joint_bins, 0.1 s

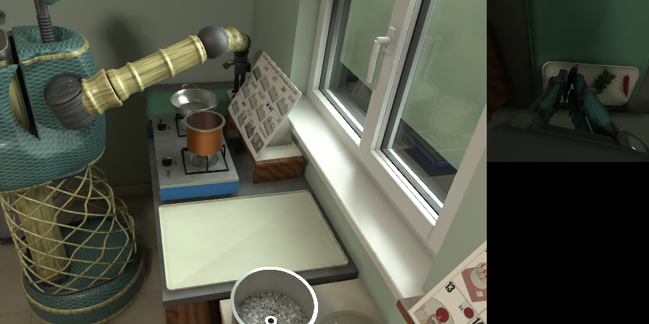R joints 111 6 56 71 -58 -69 80, 867 104 110, 1 1 -100, 45 89 1, 13. Torso joints 556. Base. Camera -41 -1590 1006, 40 72 -57, 89 -46 5

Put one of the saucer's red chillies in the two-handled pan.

136 135 128 141 129 128 132 25 127 128 128 128
